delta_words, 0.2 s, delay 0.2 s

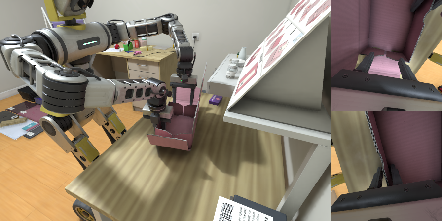R -29 457 593, 5 99 17, 96 0 -29, 23. L 74 389 717, -1 100 -7, -95 1 30, 68. Base. Camera 473, -1 52 85, 100 1 0

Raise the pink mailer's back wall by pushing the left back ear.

R right 2 up 12 near 4 cw 1 open 1 L down 14 tipaway 0 open 1 B500500500
